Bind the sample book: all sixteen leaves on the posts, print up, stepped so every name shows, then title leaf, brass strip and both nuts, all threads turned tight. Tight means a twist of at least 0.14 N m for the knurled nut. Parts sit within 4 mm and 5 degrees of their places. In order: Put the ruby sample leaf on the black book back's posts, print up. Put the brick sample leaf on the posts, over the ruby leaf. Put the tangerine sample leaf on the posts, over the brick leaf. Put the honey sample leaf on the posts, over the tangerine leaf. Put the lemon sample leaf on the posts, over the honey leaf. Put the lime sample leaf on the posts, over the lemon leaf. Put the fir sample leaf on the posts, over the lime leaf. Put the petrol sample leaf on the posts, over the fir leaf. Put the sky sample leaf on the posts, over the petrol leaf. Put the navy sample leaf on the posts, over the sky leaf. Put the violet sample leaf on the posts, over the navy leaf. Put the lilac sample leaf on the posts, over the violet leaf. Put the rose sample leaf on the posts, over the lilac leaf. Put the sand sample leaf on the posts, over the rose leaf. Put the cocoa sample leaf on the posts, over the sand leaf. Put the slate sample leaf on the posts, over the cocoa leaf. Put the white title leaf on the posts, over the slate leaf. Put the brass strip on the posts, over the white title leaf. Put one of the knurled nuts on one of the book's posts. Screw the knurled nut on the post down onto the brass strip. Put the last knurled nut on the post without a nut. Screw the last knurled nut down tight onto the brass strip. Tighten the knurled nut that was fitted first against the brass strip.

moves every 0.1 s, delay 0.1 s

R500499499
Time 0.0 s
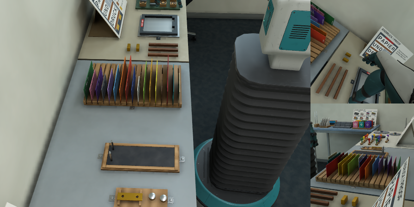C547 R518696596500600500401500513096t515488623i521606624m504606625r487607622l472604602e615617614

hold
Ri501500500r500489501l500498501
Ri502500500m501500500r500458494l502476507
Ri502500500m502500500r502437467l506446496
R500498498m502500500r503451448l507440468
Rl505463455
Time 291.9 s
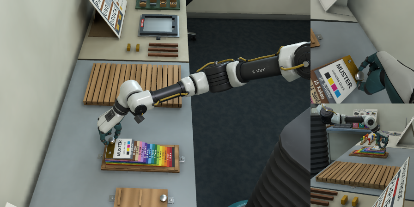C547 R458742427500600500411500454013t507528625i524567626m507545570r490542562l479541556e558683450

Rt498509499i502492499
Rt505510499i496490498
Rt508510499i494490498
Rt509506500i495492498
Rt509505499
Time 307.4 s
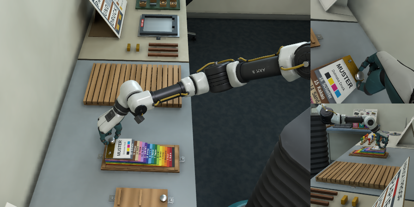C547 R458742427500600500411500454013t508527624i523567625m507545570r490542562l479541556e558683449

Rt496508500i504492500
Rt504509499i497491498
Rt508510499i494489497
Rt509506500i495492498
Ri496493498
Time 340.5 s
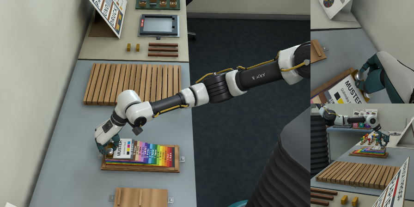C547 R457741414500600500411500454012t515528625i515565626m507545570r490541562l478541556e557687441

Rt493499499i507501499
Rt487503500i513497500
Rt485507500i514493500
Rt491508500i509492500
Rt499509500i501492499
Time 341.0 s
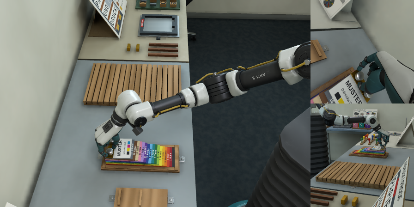C547 R457741414500600500411500454012t504528625i528564626m507545570r490541562l478541556e557687441

Rt506510499i495490498
Rt508510499i494490497
Rt509506500i495492498
Ri495493498
Rt509505499i494493497
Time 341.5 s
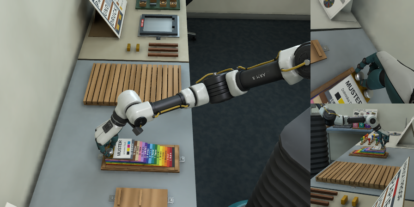C547 R457741414500600500411500454002t502535625i529558626m507545570r490541562l478541556e557687441

Rt510506498i494493497
Rt511507498i494493497
Rt511508497i494492496
Rt510509497i494491496
Rt509510497i495491497
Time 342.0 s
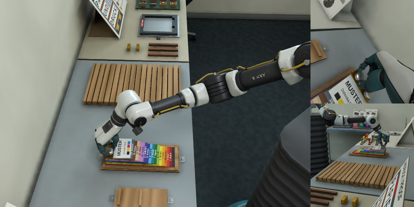C547 R457742414500600500411500454008t510530625i522562626m507545570r490541562l478541556e557687441

hold
Rt503499500i498501500
Rt501496500i499504500
Rt500495500
Rt495497500i504502500
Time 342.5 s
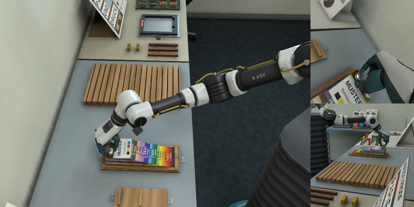C547 R457742414500600500411500454012t517528625i515565626m507545570r490541562l478541556e557687441

Rt489501500i511499500
Rt485505500i514495500
Rt487507500i512493500
Rt495508499i504492499
Rt504510499i498491498
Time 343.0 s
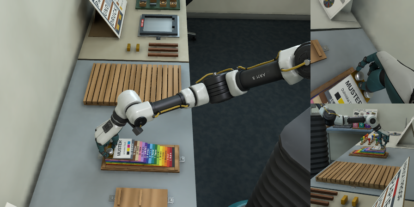C547 R457741414500600500411500454010t501529625i530563626m507545570r490541562l478541556e557687441

Rt509511498i494490497
Rt509506500
Ri495493498
Rt509505500i495493498
Rt509505498i494494497
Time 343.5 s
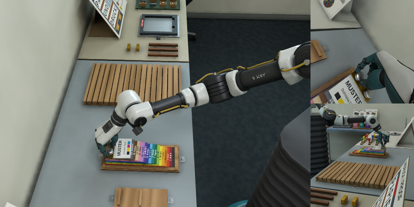C547 R457741414500600500411500454002t503534625i528558625m507545570r490541562l478541556e557687441

Rt511506498i494493497
Rt511507498i493493497
Rt511508498i494492497
Rt510509497i495491497
Rt508510497
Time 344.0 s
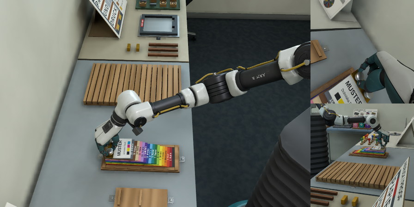C547 R457742414500600500411500454009t511530625i519562626m507545570r490541562l478541556e557687441

Rt504500500i498500500
Rt503497500i499503500
Rt502496500i499504500
Rt498497499i502503499
Rt491499500i508501500
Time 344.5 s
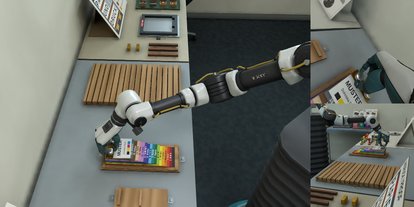C547 R457741414500600500411500454014t517527625i515566626m507545570r490541562l478541556e557687441

Rt485504500i513497500
Rt485507500i513493500
Rt492508499i507492499
Rt501509499i500491499
Rt507510499i495490498
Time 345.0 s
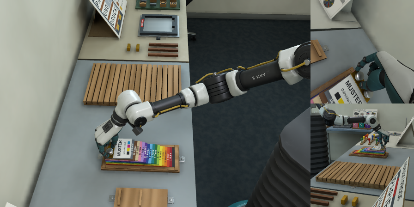C547 R457741414500600500411500454007t500531625i531561625m507545570r490541562l478541556e557687441

Rt508510499i494490497
Rt508506500i495493498
Rt509506500i495493498
Rt509505499i494494497
Rt510506498i494493497
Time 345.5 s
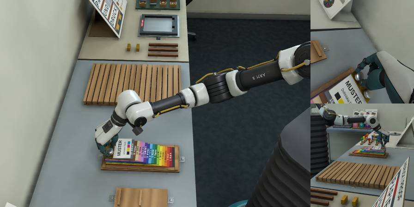C547 R457741414500600500411500454002t503534625i527558626m507545570r490541562l478541556e557687441

Rt511506498i494493497
Rt511507498i494492497
Rt510509498i494491497
Rt510510497
hold
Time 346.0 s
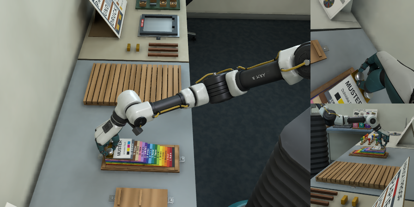C547 R457741414500600500411500454009t512529625i518563626m507545570r490541562l478541556e557687441

Rt504499499i499501499
Rt502496500i499504500
Rt500496500
Rt494498500i505502500
Rt487502500i511498500
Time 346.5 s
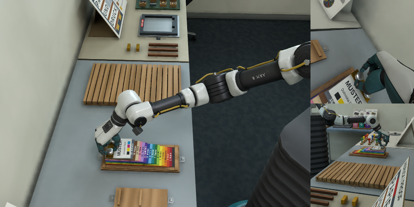C547 R457741414500600500411500454015t517526625i515566626m507545570r490541562l478541556e557687441

Rt484506500i514494500
Rt489508500i510493500
Rt497509500i503492499
Rt505510499i497491498
Rt508510499i494490497
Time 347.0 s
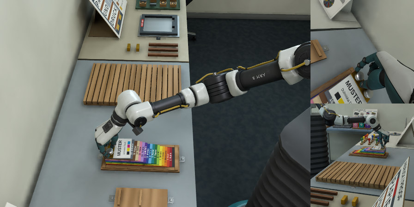C547 R457741414500600500411500454005t500533625i530560626m507545570r490541562l478541556e557687441

Rt509506499
Rt509505499i495492497
Rt509505499i495493497
Rt510506499i494493497
Rt511506498i494493497
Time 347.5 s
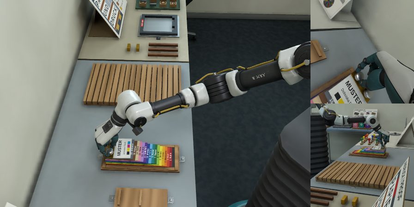C547 R457742414500600500411500454004t504533625i527559626m507545570r490541562l478541556e557687441

Rt512507498i494492497
Rt512508498i494491497
Rt511510497i495490497
hold
Rt503500499i498500499
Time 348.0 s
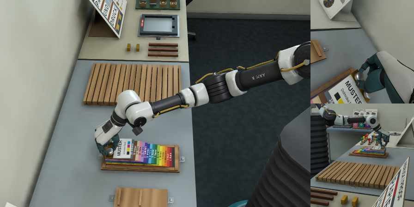C547 R457742414500600500411500454010t514529625i517563626m507545570r490541562l478541556e557687441

Rt501496500i499503500
Rt501496500i500504500
Rt497497500i503502500
Rt490500500i509500500
R501499500t485504500i514495500
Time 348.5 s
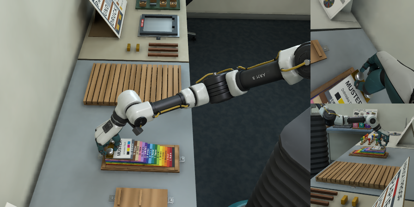C547 R457741414500600500411500454015t516525625i516567626m507545570r490541562l478541556e557687441

Rt486507500i513493500
Rt494508499i506492499
Rt502510499i498491498
Rt507511499i494490497
Rt509507500
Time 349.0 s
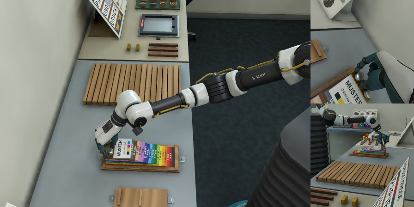C547 R457742414500600500411500454002t501534624i530558625m507545570r490541562l478541556e557687440

hold
Rt509505499i495494498
Rt509505499i494494498
Rt510506498i493494497
Rt511507498i494493497
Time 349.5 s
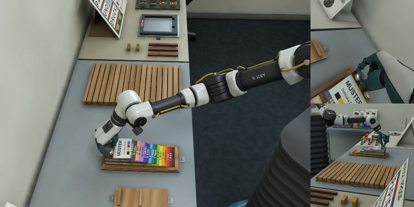C547 R457742414500600500411500454004t505533625i526559626m507545570r490541562l478541556e557687440

Rt511508498i494492497
Rt510509497i495491497
hold
Rt504500500i498500500
Rt503498500i499503500
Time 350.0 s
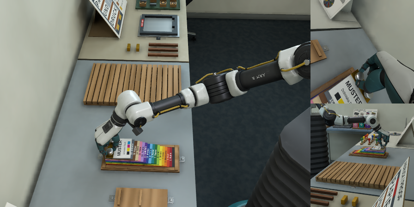C547 R457742414500600500411500454009t515529625i516563626m507545570r490541562l478541556e557687440

Rt502496500i499505500
Rt499497499i500503499
Rt492498500i506501500
Rt486503500i512497500
Rt485507500i514494500
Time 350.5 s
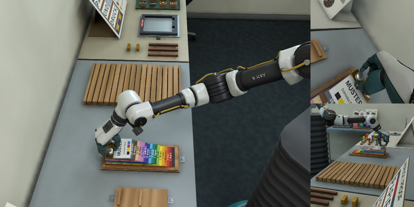C547 R457742414500600500411500454016t514525625i517567625m507545570r490541562l478541556e557687441

Rt491508500i509493500
Rt499509499i502492499
Rt506510499i496490498
Rt508510499i494490497
Rt509505500i495493498
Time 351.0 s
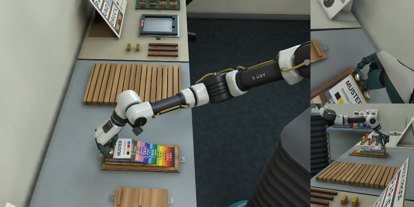C547 R457742414500600500411500454001t502535625i530558625m507545570r490541562l478541556e557687441

Ri495493498
Rt509505499i495493498
Rt510506498i494493497
Rt510506498i493493497
Rt511507497i493493496
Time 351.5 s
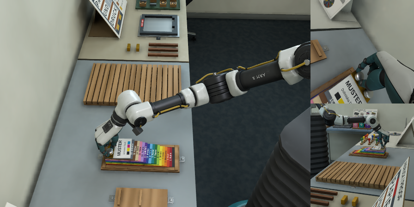C547 R457742414500600500411500454005t505533625i525560626m507545570r490541562l478541556e557687441

Rt510509497i494492496
Rt509510497i496491497
Rt508511497
Rt504499500i499501500
Rt502496500i499504500
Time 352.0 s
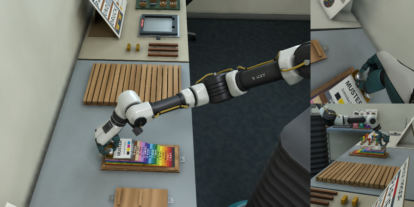C547 R457742414500600500411500454010t515529625i515563626m507545570r490541562l478541556e557687440

Rt500496500
Rt495497500i504502500
Rt489501500i511499500
Rt485505500i514495500
Rt487507500i512493500
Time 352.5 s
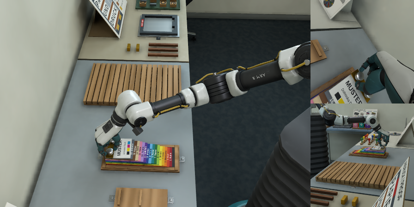C547 R457742414500600500411500454016t511525625i520567626m507545570r490541562l478541556e557687441

Rt495508499i504492499
Rt504510499i498491498
Rt508511499i494490498
Rt509506500
Ri495492498
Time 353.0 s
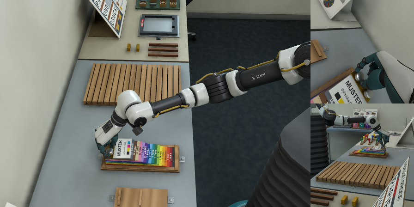C547 R457742414500600500411500454001t502535625i529558625m507545570r490541562l478541556e557687440

Rt509506499i495493497
Rt510506499i494493497
Rt511506498i494493496
Rt511507498i493493497
Rt512508497i494492496
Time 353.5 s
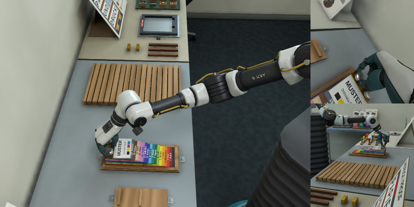C547 R457742414500600500411500454006t506532625i524561626m507545570r490541562l478541556e557687440

Rt511509497i495491497
Ri497490497
Rt505500500i497499500
Rt503497500i499502500
Rt502496500i499503500
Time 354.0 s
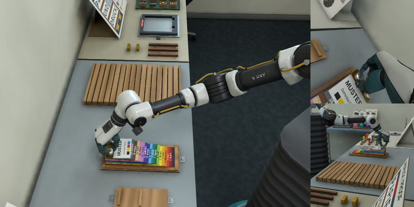C547 R457742414500600500411500454011t516529625i515564626m507545570r490541562l478541556e557687441

Rt498497500i502502500
Rt491499500i508500500
Rt485504500i513496500
Rt485507500i513493500
Rt492508499i507493499
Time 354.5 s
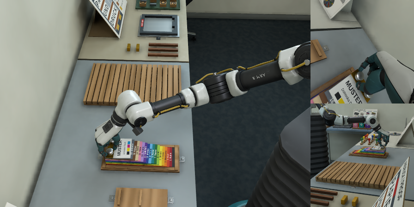C547 R457742414500600500411500454014t508526625i523566626m507545570r490541562l478541556e557687441

Rt501509499i500492498
Rt507510499i495490497
Rt508510499i494490497
Rt509506500i495493498
Rt509505500
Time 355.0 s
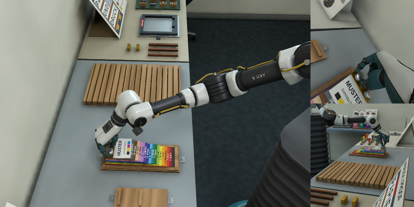C547 R457742414500600500411500454001t502535624i528557625m507545570r490541562l478541556e557687440

Rt510505499i495494498
Rt510506498i494493497
Rt511506498i493493497
Rt511508498i494492497
Rt510509497i495491497
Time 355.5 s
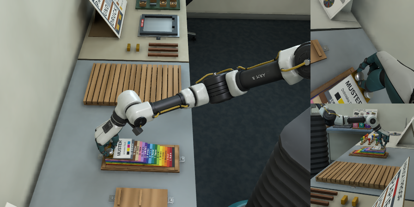C547 R457742414500600500411500454007t508531625i523561626m507545570r490541562l478541556e557687440

Rt509510497i497491497
Ri498490497
Rt503498500i498502500
Rt502495500i499505500
Rt499496500
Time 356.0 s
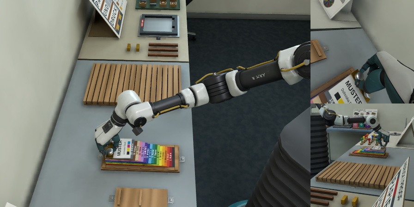C547 R457742414500600500411500454010t516529625i515563626m507545570r490541562l478541556e557687441

Rt493498500i505502500
Rt487502500i511498500
Rt485506500i514494500
Rt489508499i510492499
Rt497509499i503492499
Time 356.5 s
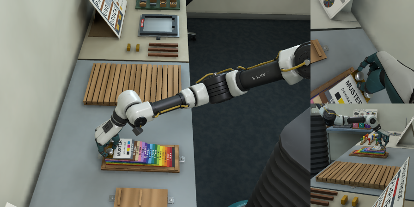C547 R457742414500600500411500454013t505527625i526565626m507545570r490541562l478541556e557687441

Rt505510499i497491498
Rt508510499i494490497
Rt509506500i495492498
hold
Rt509505499i495493497
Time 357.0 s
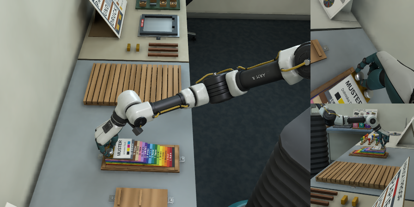C547 R457742414500600500411500454001t502535624i528558625m507545570r490541562l478541556e557687440

Rt510505499i494493497
Rt511506498i493493497
Rt511507498i493493497
Rt511508497i494492497
Rt510510497i496491497
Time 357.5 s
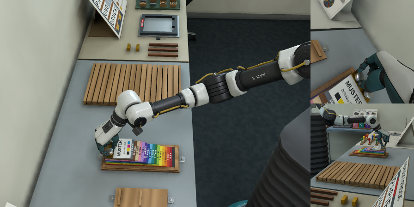C547 R457742414500600500411500454008t509530625i521562626m507545570r490541562l478541556e557687440

hold
Rt504500500i498501500
Rt503497500i499504500
Rt502496500i499504500
Rt497497499i503502499
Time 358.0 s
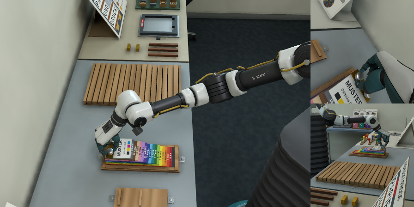C547 R457742414500600500411500454012t516528625i515565626m507545570r490541562l478541556e557687441

Rt490500500i509500500
Rt485504500i514496500
Rt486507500i513493500
Rt494508499i506492499
Rt502510499i498491498
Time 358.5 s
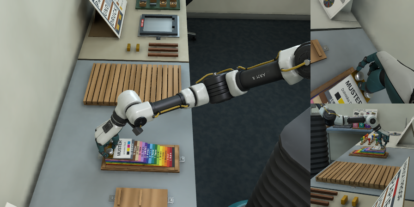C547 R457742414500600500411500454010t502529625i529563626m507545570r490541562l478541556e557687441

Rt507510499i494490498
Rt509507500i494492498
hold
Rt509506499i495493497
Rt510506499i495493497
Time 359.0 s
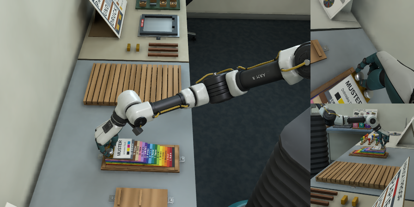C547 R457742414500600500411500454002t503534625i528558626m507545570r490541562l478541556e557687440

Rt510506498i494493497
Rt511507498i494493497
Rt511508498i494492497
Rt510509497i494491497
Rt509510497
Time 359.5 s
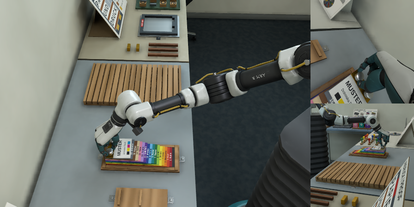C547 R457742414500600500411500454008t510530625i521562626m507545570r490541562l478541556e557687440

Rt505500500i497500500
Rt504498500i499502500
Rt502496500i499504500
Rt499497499i501503499
Rt492499499i506501499
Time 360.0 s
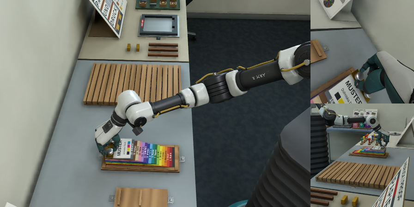C547 R457742414500600500411500454014t517527625i515566626m507545570r490541562l478541556e557687441

Rt486503500i512497500
Rt485507500i514494500
Rt491508500i509493500
Rt499509500i501492499
Rt506510499i496490498
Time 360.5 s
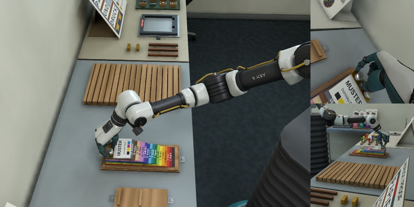C547 R457742414500600500411500454007t500531625i530562626m507545570r490541562l478541556e557687441

Rt508510499i494489497
Rt509506500i495492498
Ri495493498
Rt510505499i495493497
Rt510506498i494493497
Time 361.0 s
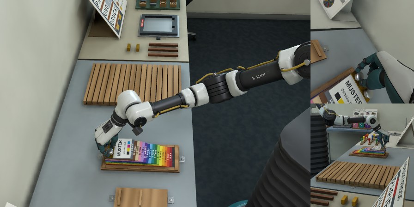C547 R457742414500600500411500454003t503534625i528559626m507545570r490541562l478541556e557687440

Rt511506498i493493497
Rt511507498i493492497
Rt511509498i494491497
Rt511510497i496490497
hold
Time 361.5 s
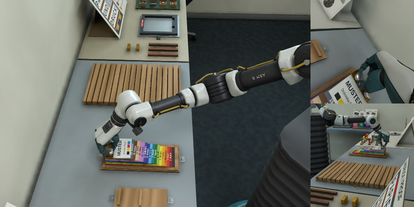C547 R457742414500600500411500454009t510530625i518563626m507545570r490541562l478541556e557687440

Rt504499499i499500499
R502498499t502496499i500503499
Rt500496500i499504500
Rt495498500i504502500
Rt488501500i510499500
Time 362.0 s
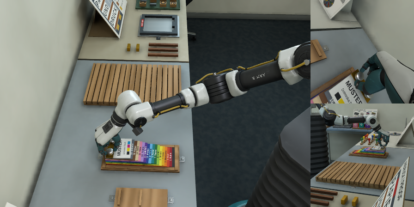C547 R457742414500600500411500454014t517526624i515566625m507545570r490541562l478541556e557687440

Rt485505500i514495500
Rt487507500i512493500
Rt496508500i505492499
Rt504510499i498491498
Rt509511499i494490497
